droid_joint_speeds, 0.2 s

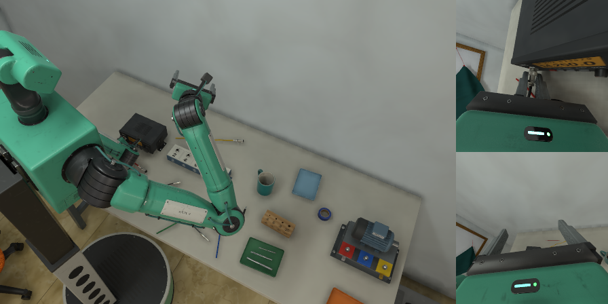R joints 45 38 -4 140 -113 85 41, 494 -182 1518, 71 63 -31, 54 -77 -34, 110. L joints 21 27 -79 82 -14 -108 -113, 416 303 847, 32 82 -47, 14 -53 -83, 17. Torso joints 915. Base. Camera -119 -868 2388, 45 39 -81, 68 -74 2

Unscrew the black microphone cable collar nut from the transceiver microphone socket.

[0.00, 0.00, 0.00, 0.00, 0.00, 0.00, 0.00, 0.00, -0.02, 0.06, 0.04, 0.10, 0.03, 0.09, 0.05, 0.91, 0.000, 0.000, 0.000, 0.00]
